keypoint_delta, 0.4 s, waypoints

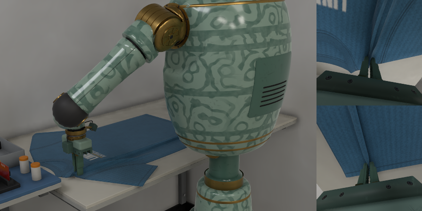R 156 596 1774, 0 100 0, -70 0 72, 6. L -281 596 1351, -1 100 0, 70 0 -72, 7. Base. Camera 614, -1 27 96, 100 2 0

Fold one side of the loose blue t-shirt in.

R495474507498501503504501497 L494475506502500496496500503 B500500500
